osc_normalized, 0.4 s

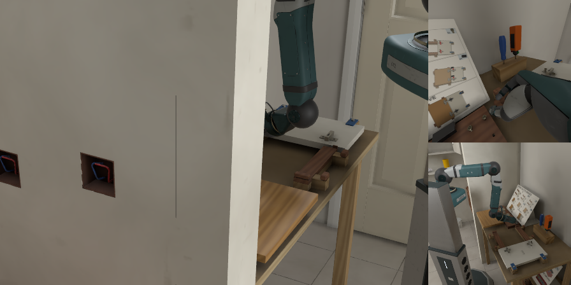R 326 -430 77, 70 -20 -68, -29 -96 -1, 9, tips 15 30 124, 15 64 126, 6 44 74. Base. Camera 1018 1067 825, -37 -84 -41, -92 39 2

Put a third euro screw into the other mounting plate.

[0.136, 0.059, -0.162, 0.004, 0.013, 0.072, 0.80, 0.000, 0.000, 0.000, 0.000, 0.000, 0.000, 0.000, 0.000, 0.000, 0.000, 0.000, 0.000]
